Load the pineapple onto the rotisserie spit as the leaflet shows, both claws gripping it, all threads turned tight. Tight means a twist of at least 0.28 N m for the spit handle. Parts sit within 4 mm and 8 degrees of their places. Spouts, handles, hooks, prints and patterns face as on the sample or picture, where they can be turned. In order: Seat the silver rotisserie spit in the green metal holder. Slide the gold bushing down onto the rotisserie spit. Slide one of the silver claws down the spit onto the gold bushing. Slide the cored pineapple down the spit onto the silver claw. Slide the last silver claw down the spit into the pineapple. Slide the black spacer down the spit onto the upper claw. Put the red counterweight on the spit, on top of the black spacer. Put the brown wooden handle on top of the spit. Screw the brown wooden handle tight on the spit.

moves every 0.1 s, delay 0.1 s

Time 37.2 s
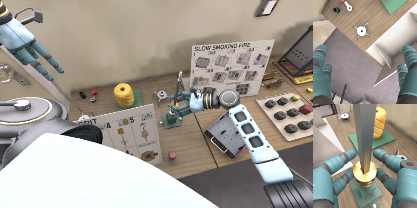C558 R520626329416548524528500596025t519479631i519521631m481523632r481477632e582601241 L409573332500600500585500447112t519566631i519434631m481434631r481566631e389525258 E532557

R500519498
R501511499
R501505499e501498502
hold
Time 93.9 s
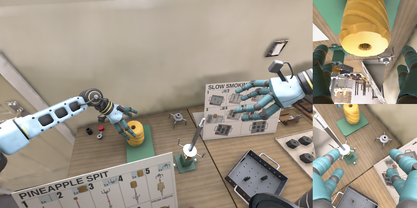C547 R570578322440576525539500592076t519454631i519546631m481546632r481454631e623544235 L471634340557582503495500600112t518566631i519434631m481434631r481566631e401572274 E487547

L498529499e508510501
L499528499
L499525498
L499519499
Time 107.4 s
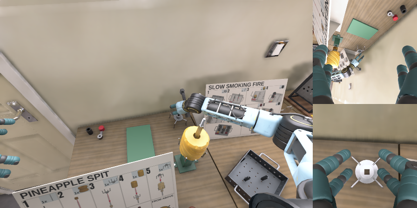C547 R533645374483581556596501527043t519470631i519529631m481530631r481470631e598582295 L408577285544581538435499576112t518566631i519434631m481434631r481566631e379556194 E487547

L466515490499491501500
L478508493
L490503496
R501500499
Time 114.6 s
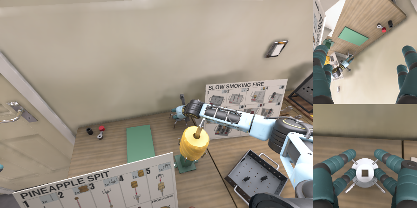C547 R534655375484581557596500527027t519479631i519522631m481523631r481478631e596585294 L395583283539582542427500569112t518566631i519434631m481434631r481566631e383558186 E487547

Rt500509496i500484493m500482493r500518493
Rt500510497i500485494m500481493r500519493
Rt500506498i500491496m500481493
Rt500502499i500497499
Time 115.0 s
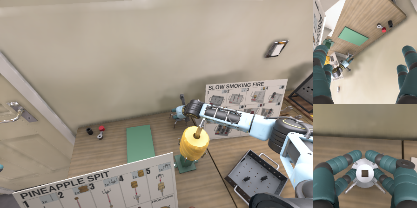C547 R534655375484581557596500527000t519489628i519506626m481520631r481480631e596585294 L395583282539582542427500569112t518566631i519434631m481434631r481566631e383558186 E487547

Rm500482493
Rt500495502i500507503m500491497r500509497
Rt500493503i500510504m500494498r500506499
Rt500499501i500502501m500486495r500513496
R501497499t500505498i500493497m500481493r500519493
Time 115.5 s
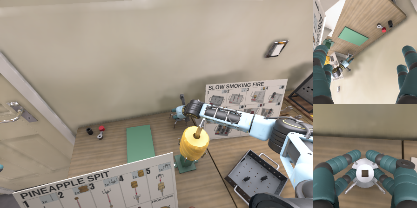C547 R534655375484581557596500527009t519486629i519511628m481521631r481479631e596585294 L395583282539582542427500569112t518566631i519434631m481434631r481566631e383558186 E487547

R501495499
R501488499r500518493
R500482499t500501499i500498499m500482493
R500481499t500499500i500500499m500483494r500516494
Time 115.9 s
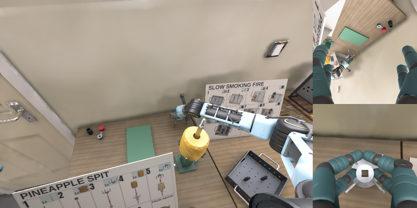C547 R534653375484581557596500527000t519491627i519504626m481520631r481480631e596584294 L395583282539582542427500569112t518566631i519434631m481434631r481566631e383558186 E487547

R501485499t500494502i500508503m500492497r500507497
R501491499t500493503i500510504m500494498r500506498
Rt500499500i500502501m500487495r500513495
Rt500506498i500493497m500481493r500519493
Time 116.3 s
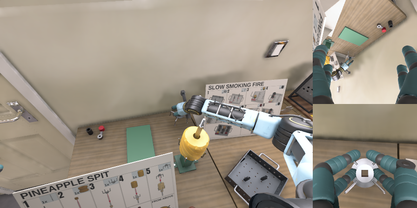C547 R534648375484581557596500527010t519485629i519511628m481521631r481479631e598583294 L395583282539582542427500569112t518566631i519434631m481434631r481566631e383558186 E487547

Ri500491496
hold
R500498499i500498499
R501494497500498500500
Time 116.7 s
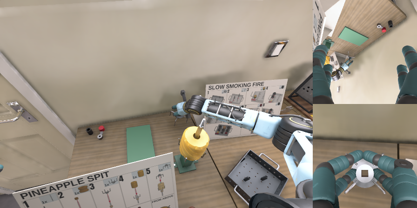C547 R534648375484581557596500527000t519491627i519504625m481520631r481480630e598583294 L395583282539582542427500569112t518566631i519434631m481434631r481566631e383558186 E487547

R501489493500495500500t500495502i500507503m500491497r500509497
R502478487500491500500t500493502i500510503m500494498r500506498
R502468481500486500500t500498501i500502501m500487496r500513496
R503456475500480500500t500505498i500493497m500481493r500519493
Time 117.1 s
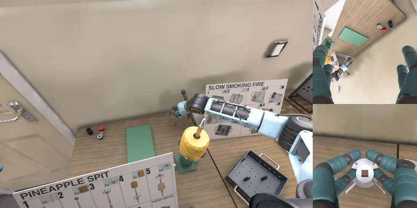C547 R534643372480581556594500534009t519486629i519511628m481520631r481479631e600581293 L395583282539582542428500569112t518566631i519434631m481434631r481566631e383558186 E487547

R503448470500476500500
R503443467500474500500
R502441466499473500500i500498499
R502441466499472500500
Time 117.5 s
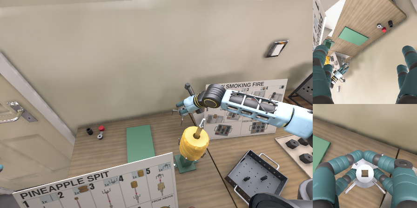C547 R534625362465581548581500559000t519491627i519504625m481520631r481480630e610571287 L395583282539582542428500569112t518566631i519434631m481434631r481566631e383558186 E487547

R502441466499472501500t500495502i500507503m500491497r500509497
R502441466500472501500t500491503i500513504m500497499r500503499
R502442464500472501500t500496501i500505502m500490497r500510497
R501444461500472500500t500505498i500494498m500482494r500517494
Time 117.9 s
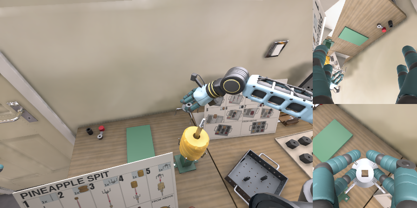C547 R534605350451581534557500582011t519485630i519512628m481521631r481479631e617562280 L395583283539582542428500569112t518566631i519434631m481434631r481566631e383558186 E487547

R501447458499472500500t500508497i500489496m500481493r500519493
R500448456499472500500i500492496
R500450454499471500500t500502499i500496498
R500451453499471500500i500498499
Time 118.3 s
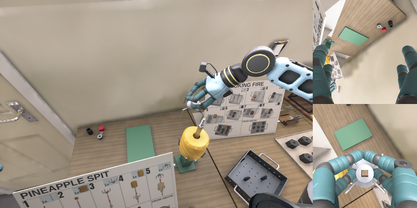C547 R534586335443581516527500596000t519491627i519504625m481520631r481480630e620556274 L395583283539582542428500569112t518566631i519434631m481434631r481566631e382558186 E487547

R500453453499472500500t500495502i500507503m500491497r500509497
R500459454499474501500t500491503i500513504m500497499r500503499
R499468456499476501500t500494502i500509503m500494498r500506498
R499481462499481500500t500502499i500497499m500486495r500514495
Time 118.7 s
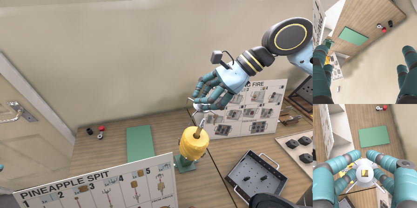C547 R534571319441581497495500600011t519485629i519512628m481521631r481479631e620553273 L395583283539582542427500569112t518566631i519434631m481434631r481566631e382558186 E487547

R498492470500486500500t500508497i500489496m500481493r500519493
R499501481500491500500
R500505489
R500505495499498500500t500501500i500498499
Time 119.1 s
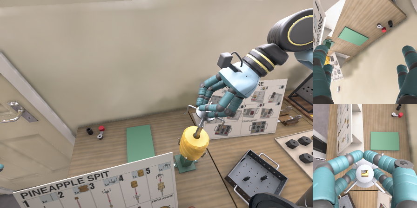C547 R533569309442581488479500598000t519491627i519505626m481520631r481480630e621552272 L395583283539582542427500569112t518566631i519434631m481434631r481566631e382558187 E487547

hold
Rt500495502i500507502m500491497r500509497
Rt500499501i500502501m500485495r500515495
Rt500502499i500497499m500482493r500518493
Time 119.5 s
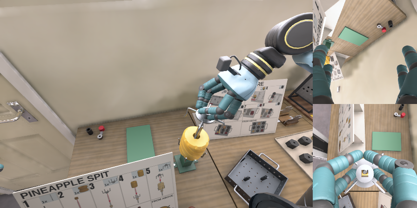C547 R533570309443581486478501598002t519488628i519507626m481520631r481480630e621553272 L395583283539582542427500569112t518566631i519434631m481434631r481566631e382558186 E487547

Ri500495498
R501501499
R501504499501500499500
R501507499
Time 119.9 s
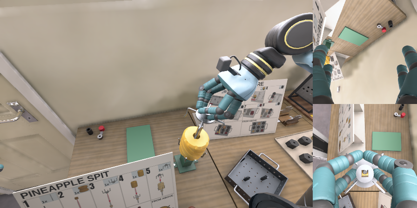C547 R533570309443581486478501598000t519491627i519505625m481520631r481480630e621553272 L395583283539582542427500569112t518566631i519434631m481434631r481566631e382558186 E487547

R501510498501499499500
R501513498
R501516498
R501519498
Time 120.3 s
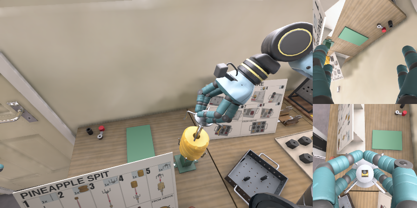C547 R533574308443581486477500597000t519491627i519504625m481520631r481480630e621553270 L395583283539582542427500569112t518566631i519434631m481434631r481566631e382558186 E487547

R500521499
R500521499
R501520499
R501521498
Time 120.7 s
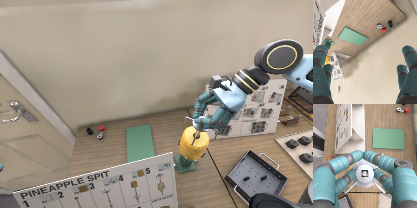C547 R533581309443581486477500597000t519491627i519504625m481520631r481480630e622552269 L395583283539582542427500569112t518566631i519434631m481434631r481566631e382558186 E487547

R501521498
R501520498
R501518499
R501517499
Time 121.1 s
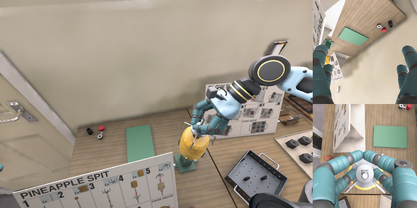C547 R533590308443581486477500597000t519491627i519504625m481520631r481480630e622552267 L395583283539582542427500569112t518566631i519434631m481434631r481566631e382558186 E487547

R501518499
R500517499
R501516499
R501513499
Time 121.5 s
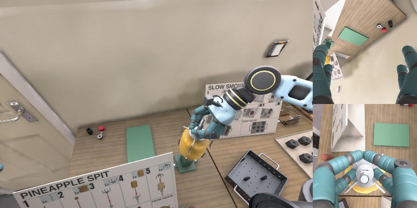C547 R533596309443581486477500597000t519491627i519504625m481520631r481480630e623553266 L395583283539582542427500569112t518566631i519434631m481434631r481566631e382558186 E487547

R501509499
hold
hold
hold
hold
